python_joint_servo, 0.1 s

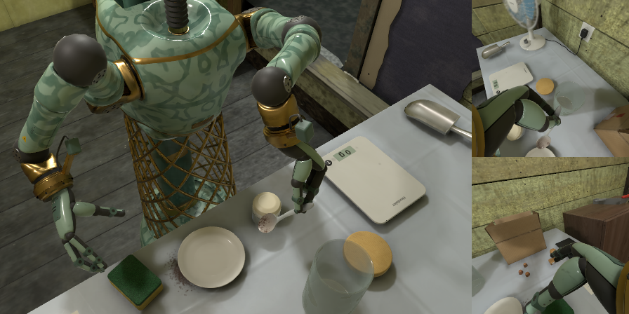R joints 145 8 -68 143 -74 82 97, 326 -309 858, 54 62 -58, 71 -70 -9, 81, tips 13 -10 103, 18 89 104, 3 90 105. L joints 119 -7 85 51 92 93 -23, 496 -40 938, 46 -51 -73, -13 -85 51, 0, tips 13 -34 104, 14 -44 106, 5 -38 53. Torso joints 515. Camera 739 -344 1505, -52 37 -77, 57 82 1
right.servo_j([2.528, 0.131, -1.188, 2.487, -1.288, 1.440, 1.686])
right.gripper.move(0.081)
right.move_thumb(0.013, -0.010, 0.103)
right.move_index(0.018, 0.089, 0.104)
right.move_middle(0.003, 0.090, 0.105)
left.servo_j([2.080, -0.125, 1.484, 0.898, 1.602, 1.615, -0.409])
left.gripper.move(0.000)
left.move_thumb(0.013, -0.034, 0.104)
left.move_index(0.014, -0.044, 0.106)
left.move_middle(0.005, -0.038, 0.053)
torso.move(0.515)

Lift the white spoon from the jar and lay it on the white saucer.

left.servo_j([2.029, -0.139, 1.513, 0.886, 1.666, 1.636, -0.298])
left.move_thumb(0.015, -0.044, 0.101)
left.move_index(0.015, -0.033, 0.102)
left.move_middle(0.005, -0.037, 0.053)
